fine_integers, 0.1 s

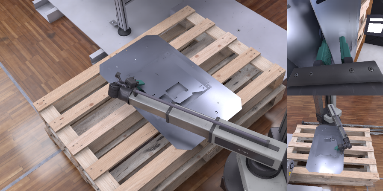R 598 -525 414, -69 -51 -51, -41 -30 86, 22. Base. Camera 500 749 1978, 4 -61 -79, -99 5 -9
59838,-52468,41376,19236,-9675,-5588,2248,0,0,0

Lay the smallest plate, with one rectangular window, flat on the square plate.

59967,-52352,40721,19600,-9899,-5355,2195,-15,-11,-6
